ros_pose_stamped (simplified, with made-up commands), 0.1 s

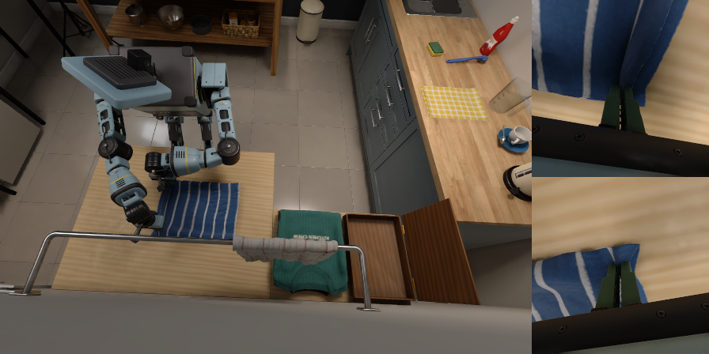R 687 -16 15, 7 0 -100, -9 -100 -1, 5. L 462 11 15, 0 1 -100, -9 -100 -1, 4. Base. Camera 949 420 1131, -41 5 -91, 3 100 4
right_pose: {position: {x: 0.6867, y: -0.0161, z: 0.0150}, orientation: {x: -0.998, y: 0.045, z: -0.036, w: 0.004}}
right_gripper: {position: 0.0046}
left_pose: {position: {x: 0.4615, y: 0.0106, z: 0.0146}, orientation: {x: -0.999, y: 0.043, z: 0.001, w: 0.003}}
left_gripper: {position: 0.0038}
base: {forward: 0.0000, left: 0.0000, turn_left: 0.000}

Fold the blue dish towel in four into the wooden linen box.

right_pose: {position: {x: 0.6875, y: -0.0131, z: 0.0120}, orientation: {x: -0.998, y: 0.045, z: -0.035, w: 0.005}}
right_gripper: {position: 0.0066}
left_pose: {position: {x: 0.4622, y: 0.0136, z: 0.0116}, orientation: {x: -0.999, y: 0.043, z: 0.002, w: 0.005}}
left_gripper: {position: 0.0062}
